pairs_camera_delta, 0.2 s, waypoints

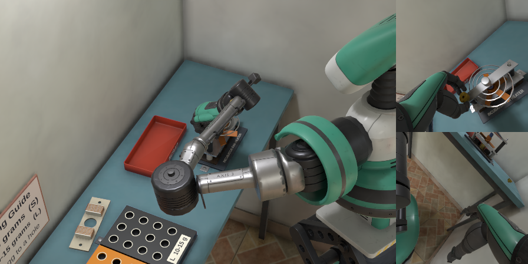R 465 98 1944, 0 71 70, -99 -12 12, 96, tips 15 -12 123, 21 106 124, 4 106 125, -12 107 122, -28 104 102. L 33 1 1722, 0 72 70, 87 34 -35, 24, tips 16 -27 124, 24 -67 125, 6 -65 124, -10 -43 56, -22 -42 51. Base. Camera 2123, 0 -71 -70

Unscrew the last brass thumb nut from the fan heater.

R: position x=+0 y=+0 z=+0 thumb thumb_x=+0 thumb_y=+0 thumb_z=+0 middle middle_x=+0 middle_y=+0 middle_z=+0 ring ring_x=+0 ring_y=+0 ring_z=+0 little little_x=+0 little_y=+0 little_z=+0 | L: position x=+0 y=+1 z=+0 rotation rx=+0.0 ry=+18.2 rz=+17.8 grip=-1 thumb thumb_x=+0 thumb_y=-1 thumb_z=+0 index index_x=+0 index_y=+1 index_z=+0 middle middle_x=+0 middle_y=+0 middle_z=+0 ring ring_x=+0 ring_y=+0 ring_z=+0 little little_x=+0 little_y=+0 little_z=+0 | base forward=+0 left=+0 turn_left=+0.0
